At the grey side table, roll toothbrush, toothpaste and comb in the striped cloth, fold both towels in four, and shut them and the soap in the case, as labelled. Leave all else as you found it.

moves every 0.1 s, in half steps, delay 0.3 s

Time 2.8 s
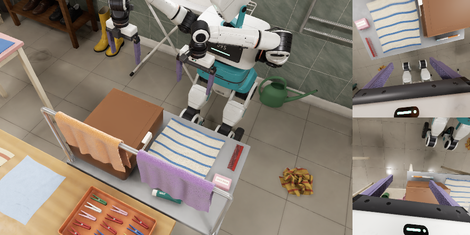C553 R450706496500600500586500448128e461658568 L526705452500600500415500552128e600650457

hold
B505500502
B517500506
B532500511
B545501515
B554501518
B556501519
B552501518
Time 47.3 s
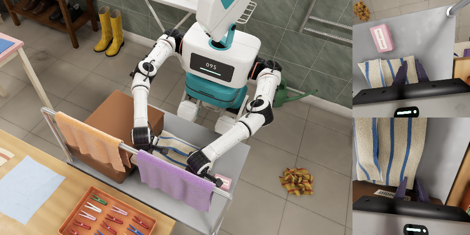C553 R480763388504600508456509411028e475693458 L529763364504600508456509411028e583688406

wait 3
L500506500
R500508500500500500497 L500506500500500500496
hold
L500506500
hold
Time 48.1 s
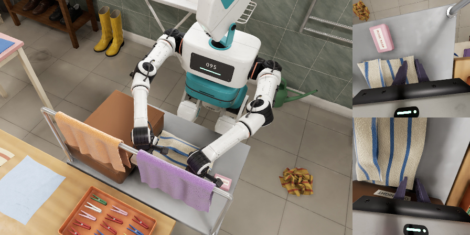C553 R480763388504600508456509411028e474693458 L529764364504600508456509411028e584688405

hold
hold
hold
hold
R500508500501500501494 L500508500500500500496
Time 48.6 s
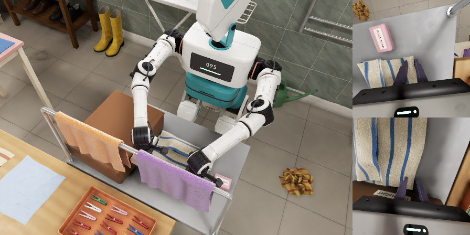C553 R480763388504600508456509411025e474693458 L529764364504600508456509411024e584688405

hold
hold
hold
R500508500501500499496 L500508500501500499495
hold
R499508499500500500496 L499510499500500500496
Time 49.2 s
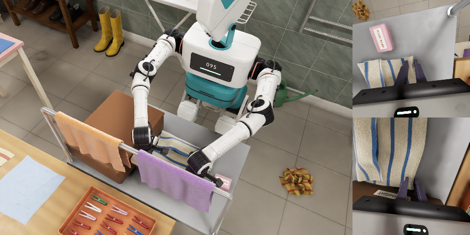C553 R480763388503600508456509411019e474693458 L529764364504600508456509411020e584688405

hold
R500510497500500500497 L500510497500500500497
hold
R500508497500500500497 L498510496500500500497
hold
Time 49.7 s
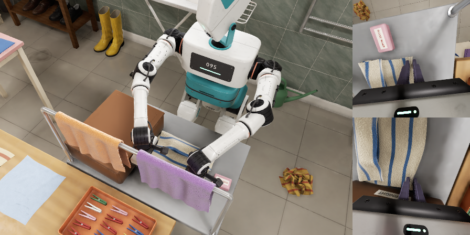C553 R480763389504600508456509411009e474694458 L529764364504600509456510411010e583689405

R499510499
hold
hold
R499510499499500501490
hold
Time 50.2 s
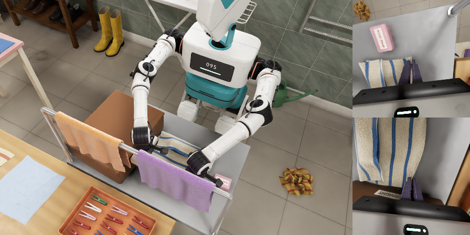C553 R480763389504600508456509411005e474693458 L529764364504600509456510411007e583689406

hold
R500508497
hold
hold
hold
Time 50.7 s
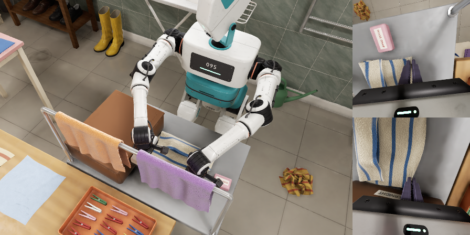C553 R480763389504600508456509411004e474693458 L529764364504600509456510411007e583689406

R499510499
hold
R499508499
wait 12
R499510499
hold
hold
R499508499
L499512499
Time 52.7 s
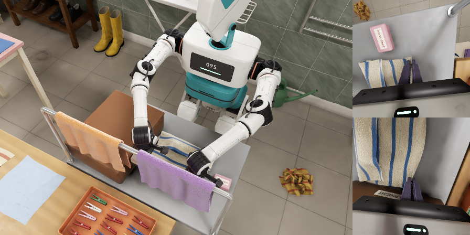C553 R480763389504600508456509411004e473693458 L529764364505600509456510411007e583689406

hold
hold
L500510497
hold
R499510499
hold
R499508499
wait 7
R499510499
hold
hold
R499508499 L499512499
hold
hold
L500510497
hold
hold
hold
R499504499 L500504500499500501500
R499498499 L501498501
R499494499501498501500 L501494501499502501490
R500488500 L501488501
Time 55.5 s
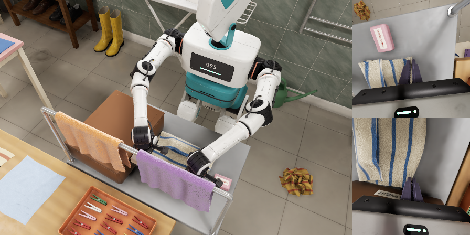C553 R480763389504600508456509411004e473693458 L529763364504600508456509411006e584688405

R503484503 L504484504497500500500
R504478504497500500500 L506480508
R507476507497500500500 L506476508499500501500
R508476509497500500500 L506476508499500501500
R509474514496500502500 L509472514496500502500
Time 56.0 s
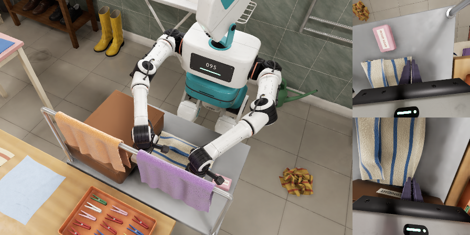C553 R480760389503600508456508410004e473691459 L530760365504600506456507411004e587685405

R511470521493500505500 L514468520492500503500
R516466525492500503500 L516466525492500506500
R517466526492500503500 L516468527493500505500
R517472532493500502500 L517474532495500503500
R521478540495500503500 L520478537495500503500
